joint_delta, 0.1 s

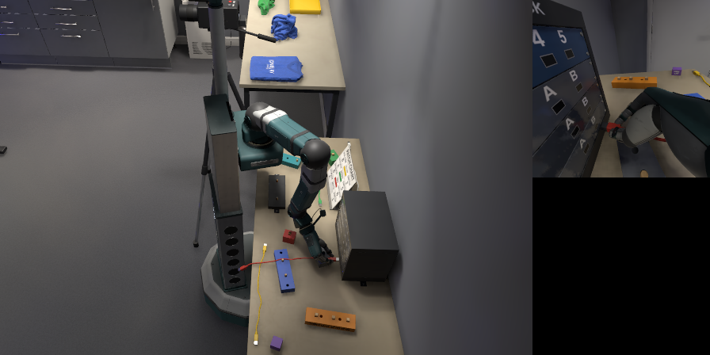R joints 69 72 123 -71 63, 260 -426 51, 68 -29 -67, -42 -91 -4, 1, tips 16 36 124, 16 58 125, 7 45 62. Torso joints 836. Base. Camera -210 -1198 1423, 17 67 -73, 97 -23 2

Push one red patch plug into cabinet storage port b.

R493501492507501499t504530486i506470484m500500500 B500500500
